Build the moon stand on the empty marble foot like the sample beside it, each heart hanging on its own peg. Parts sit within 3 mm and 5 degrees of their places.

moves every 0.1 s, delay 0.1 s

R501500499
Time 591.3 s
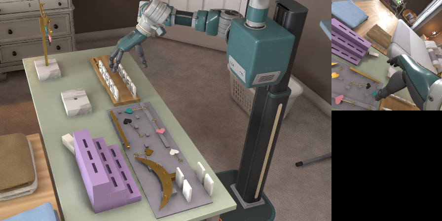C536 R476682560500600500405500468096t515488623i521606624m504606625r487607622l472604602e492664644

hold
Ri501500500r500489501l500498501
R502499500i502500500m501500500r500458494l502476507
Ri502500500m502500500r502437467l506446496
Rm502500500r503450448l507440468
Rl505462455
Rl501489465
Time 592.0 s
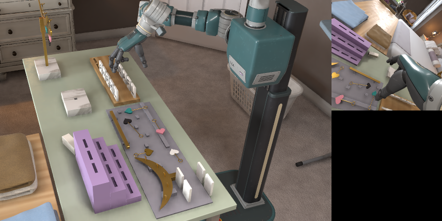C536 R476682560500600500405500468096t515488623i523605624m506606625r489543590l477549597e492664644

Rl500500486
Rr500501495l500501494
R501497499
R501490499e500491500
R502482499e500482501
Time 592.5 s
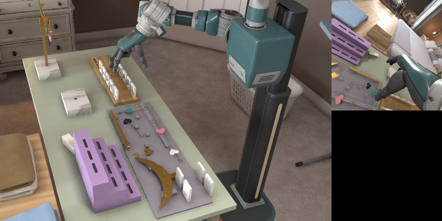C536 R476682560500600500405500468096t515488623i523606624m506606625r490540567l478539560e492664644

R502478499e500478501
R502480499e500480501
R501485499e500487500
Re500495500
hold
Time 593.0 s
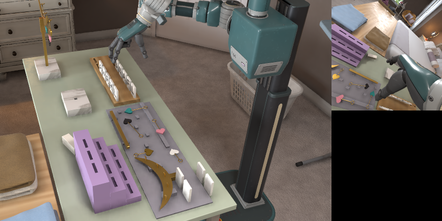C536 R476672560500600500405500468096t515488623i523606624m506606625r490540566l478539560e492654644

hold
hold
hold
B496503504
B487512512
B476524524
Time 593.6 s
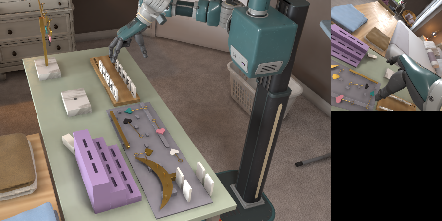C536 R476672559500600500405500468096t515488623i523606624m506606625r490540566l478539560e492654644

B466533533
B461536537
B462535536
B469529530
B480519520
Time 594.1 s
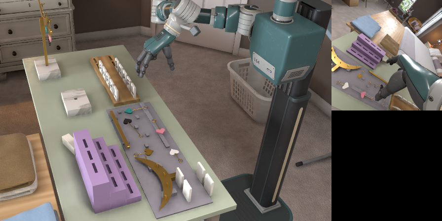C536 R504671535500600500410500457096t515488623i523606624m506606625r490540566l478539560e509654621

B492507508
R497501502
hold
hold
hold
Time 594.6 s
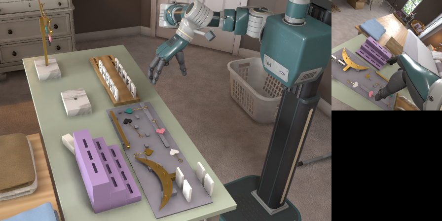C536 R511672530500600500411500454096t515488623i523606624m506606625r490540566l478539560e514654616

hold
hold
hold
hold
hold
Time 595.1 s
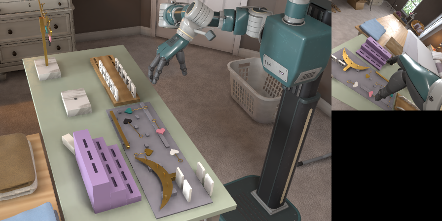C536 R511672529500600500411500454096t515488623i523606624m506606625r490540566l478539560e514654615

hold
R503500499499500499500
R505502497498500497500
R507504494496501494500e500500503
R510506491493502490500e500498506
R514507489491503487500e500500508
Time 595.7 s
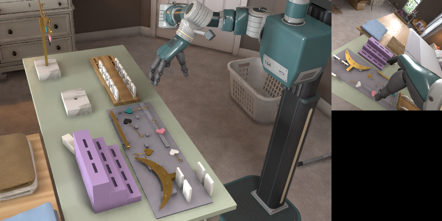C536 R513673528505600497411503454096t515488623i523606624m506606625r490540566l478539560e514655616

R518508487489504483500e501502507
R521507485487506478500e501504510
R523505483485508473500
R525502483484511469500e502504513
R525496482483514464500e503496516
